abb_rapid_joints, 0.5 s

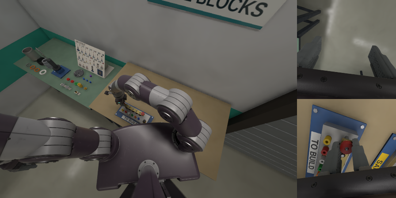R joints -47 47 42 51 0 40 142, 386 165 94, 0 0 -100, 100 -8 0, 24. L joints 91 17 -8 134 0 38 -28, 57 484 309, 0 -1 -100, -89 45 -1, 94. Torso joints 851. Base. Camera 6 -2 857, 46 -5 -89, -9 -100 0
T_ROB_R: MoveAbsJ [-47.2,46.6,42.0,51.0,0.3,40.0,141.7], vmax, fine, tool0;
T_ROB_R: g_MoveTo 24.4;
T_ROB_L: MoveAbsJ [91.0,16.7,-8.3,134.4,0.3,37.5,-28.1], vmax, fine, tool0;
T_ROB_L: g_MoveTo 94.0;
Set_torso [850.9];
Set_base [0.0,0.0,0.0];

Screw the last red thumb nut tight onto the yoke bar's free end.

T_ROB_R: MoveAbsJ [-47.2,46.6,41.9,51.1,0.1,39.9,147.6], vmax, fine, tool0;
T_ROB_R: g_MoveTo 0.0;
Set_base [0.0,-0.1,0.0];
